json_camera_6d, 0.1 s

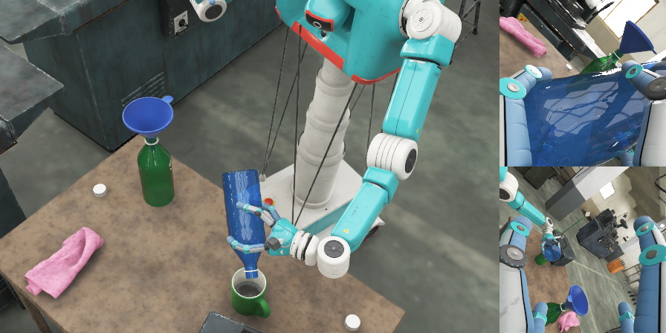R -78 -452 1247, 32 78 -54, -92 12 -36, 126, tips 0 -73 123, 72 0 123, 0 72 123, -72 0 123. L -15 127 1183, -89 -30 35, -4 -70 -71, 98, tips 0 59 123, 50 0 123, 0 -53 124, -61 0 123. Camera 1167, 5 -64 -76
{"right": {"position": [-0.078, -0.452, 1.247], "rotation": [0.215, -0.617, -0.757, -0.923, 0.124, -0.364], "gripper": 0.126, "thumb": [0.000, -0.073, 0.123], "index": [0.072, 0.000, 0.123], "middle": [0.000, 0.072, 0.123], "ring": [-0.072, 0.000, 0.123]}, "left": {"position": [-0.015, 0.127, 1.183], "rotation": [-0.454, 0.648, -0.612, -0.045, -0.702, -0.711], "gripper": 0.098, "thumb": [0.000, 0.059, 0.123], "index": [0.050, 0.000, 0.123], "middle": [0.000, -0.053, 0.124], "ring": [-0.061, 0.000, 0.123]}}

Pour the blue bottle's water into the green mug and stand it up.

{"right": {"position": [-0.078, -0.452, 1.247], "rotation": [0.216, -0.618, -0.756, -0.923, 0.124, -0.364], "gripper": 0.126, "thumb": [0.000, -0.073, 0.123], "index": [0.072, 0.000, 0.123], "middle": [0.000, 0.072, 0.123], "ring": [-0.072, 0.000, 0.123]}, "left": {"position": [-0.015, 0.127, 1.183], "rotation": [-0.454, 0.648, -0.611, -0.045, -0.702, -0.711], "gripper": 0.083, "thumb": [0.000, 0.043, 0.123], "index": [0.030, 0.000, 0.121], "middle": [0.000, -0.038, 0.124], "ring": [-0.032, 0.000, 0.122]}}
